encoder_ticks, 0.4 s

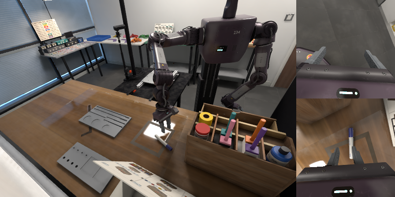R joints 102 52 -123 70 -58 16 -116, 596 -406 1002, 18 10 -98, 73 -68 7, 34. L joints 19 8 -124 50 -68 -44 125, 18 271 614, -20 66 -72, 71 60 36, 110. Torso joints 833. Base. Camera 1086 -399 1576, -79 -14 -60, -10 99 -10
3212,2645,651,2843,1384,2234,728,34,2263,2143,639,2621,1275,1547,3468,110,833,0,0,2048

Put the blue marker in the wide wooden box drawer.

3115,2556,638,2649,1415,2337,701,34,2262,2143,639,2621,1276,1547,3469,110,833,0,0,2048
